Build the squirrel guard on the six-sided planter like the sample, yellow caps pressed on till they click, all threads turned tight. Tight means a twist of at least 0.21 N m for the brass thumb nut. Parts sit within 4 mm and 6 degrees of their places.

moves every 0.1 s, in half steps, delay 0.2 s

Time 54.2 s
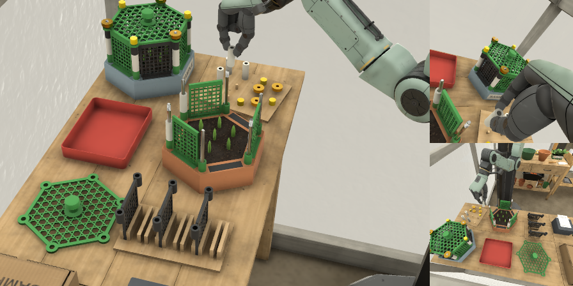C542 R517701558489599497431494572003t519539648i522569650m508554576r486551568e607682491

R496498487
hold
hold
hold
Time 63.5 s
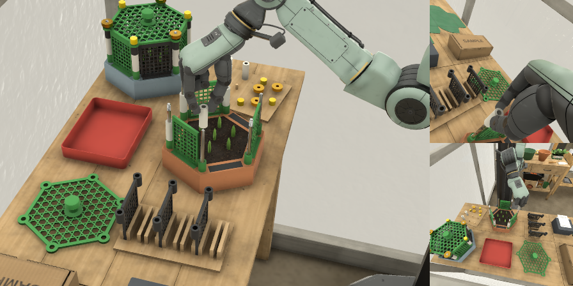C542 R501699499497599489403495475003t520540649i521570650m508554576r487552567e601681485

R500520500500500502500
R500512500
hold
hold
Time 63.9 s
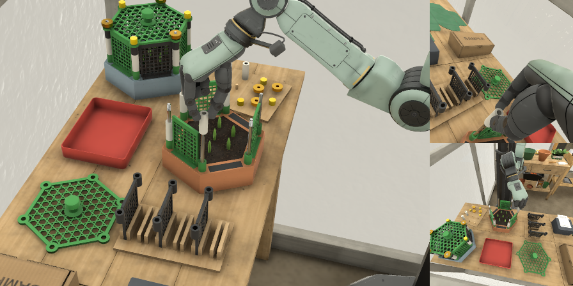C542 R501704499497599489403494475003t520540649i521570650m508554576r487552567e602681485

R500514500
R500532500
R500548500
R500556500
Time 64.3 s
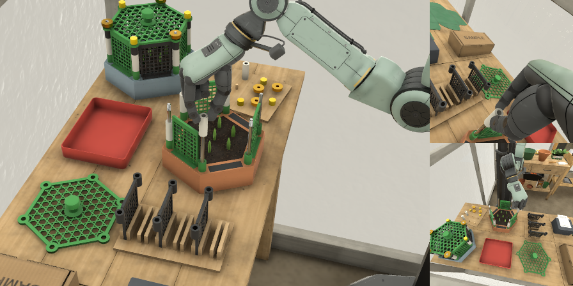C542 R501706499497599489403494475003t520540649i521570650m508554576r487552567e603681484

R500560500
R500556500
R500544500
R502530500
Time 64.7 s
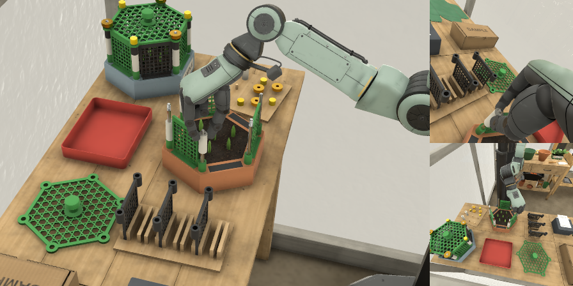C542 R501719499497599489403494475003t520540649i521570650m508554576r487552567e606682483

R502516500500500500500
R500504500
hold
hold
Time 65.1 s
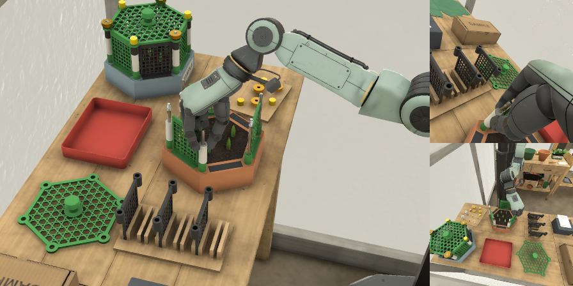C542 R501724499497599488403494475003t520540649i521570651m508554576r487552567e607683482

Rt501507498i501493498
R500500500t500501500i500499500
Rt500499500i500501500
R500494500
R500470500t500499500i500501500
